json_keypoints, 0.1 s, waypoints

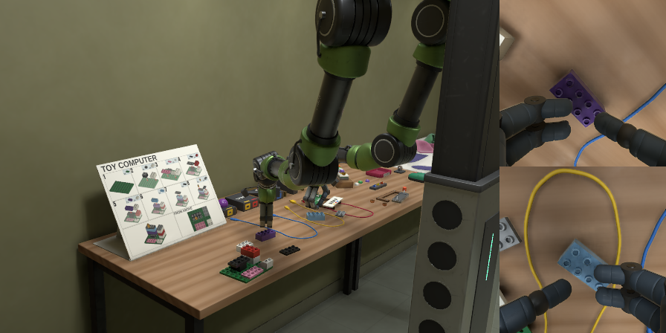R 526 -351 43, 0 0 -100, -3 100 0, 20, tips 0 -19 129, 12 18 131, -12 18 131. L 541 -83 43, -1 0 -100, 64 -77 0, 19, tips 0 19 130, 12 -18 130, -12 -18 130. Base. Camera -494 1161 672, 64 -72 -26, -74 -67 2
{"right": {"points": [525.8, -351.1, 163.2, 526.3, -371.1, 43.2, 525.3, -331.3, 43.2], "thumb": [0.0, -18.6, 129.0], "index": [11.5, 18.3, 130.9], "middle": [-11.5, 18.3, 130.9]}, "left": {"points": [542.1, -83.3, 163.2, 553.9, -98.3, 43.1, 528.9, -68.1, 43.2], "thumb": [0.0, 18.8, 129.6], "index": [11.5, -17.5, 130.4], "middle": [-11.5, -17.5, 130.1]}, "base": [0.0, 0.0, 0.000]}

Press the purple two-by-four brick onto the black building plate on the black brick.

{"right": {"points": [526.1, -351.1, 162.9, 526.5, -371.3, 42.9, 525.4, -330.9, 42.9], "thumb": [0.0, -18.8, 129.1], "index": [11.5, 18.8, 130.9], "middle": [-11.5, 19.2, 130.5]}, "left": {"points": [543.0, -82.6, 162.3, 555.4, -98.0, 42.3, 530.6, -68.1, 42.2], "thumb": [0.0, 19.0, 129.7], "index": [11.5, -17.6, 130.0], "middle": [-11.5, -18.0, 129.8]}, "base": [0.1, 0.0, 0.000]}
